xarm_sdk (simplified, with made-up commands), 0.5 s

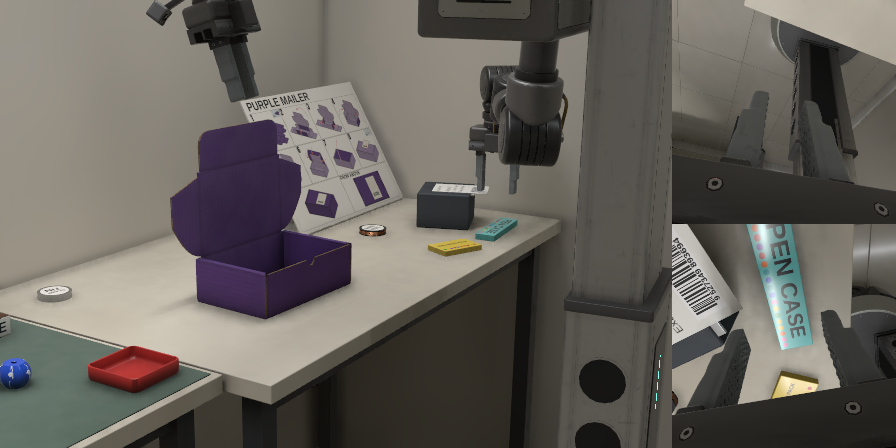R 231 -568 99, 0 0 -100, -100 3 0, 56. L 363 218 371, -31 0 -95, 0 -100 0, 25. Base. Camera -333 1409 540, 41 -88 -25, -91 -42 0
right.set_servo_cartesian([231.3, -568.3, 98.7, -180.0, 0.0, -91.9])
right.set_gripper_position(433)
left.set_servo_cartesian([363.2, 217.8, 371.0, -180.0, 18.1, -0.2])
left.set_gripper_position(193)
base.move(0.0, 0.0, 0.0)

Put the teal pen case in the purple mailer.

right.set_servo_cartesian([230.6, -544.3, 15.8, -180.1, 0.1, -92.4])
left.set_servo_cartesian([363.2, 218.2, 370.8, -180.0, 18.1, -0.2])
